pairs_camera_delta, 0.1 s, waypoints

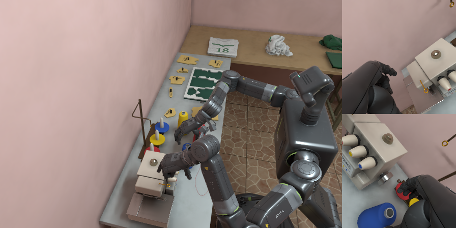R 85 134 1232, 1 74 67, -99 8 -8, 72, tips 15 6 125, 21 92 126, 4 95 125, -12 95 122, -28 96 107. L 10 221 923, 1 74 67, 97 16 -19, 72, tips 15 12 123, 15 -105 124, 6 -43 74, -10 -40 66, -21 -39 59. Base. Camera 1127, -1 -74 -67

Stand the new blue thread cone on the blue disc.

R: position x=+0 y=-1 z=+0 rotation rx=-0.2 ry=+0.0 rz=+0.2 grip=+7 thumb thumb_x=+0 thumb_y=-7 thumb_z=+0 index index_x=+0 index_y=+1 index_z=+0 middle middle_x=+0 middle_y=-1 middle_z=+0 ring ring_x=+0 ring_y=+0 ring_z=+0 little little_x=+0 little_y=+0 little_z=+0 | L: position x=+0 y=+0 z=+0 rotation rx=-0.1 ry=+0.0 rz=+0.0 grip=+1 thumb thumb_x=+0 thumb_y=+0 thumb_z=+0 index index_x=+1 index_y=+0 index_z=+1 middle middle_x=+0 middle_y=+0 middle_z=+0 ring ring_x=+0 ring_y=+0 ring_z=-1 little little_x=+0 little_y=+0 little_z=+0 | base forward=+0 left=+0 turn_left=+0.0
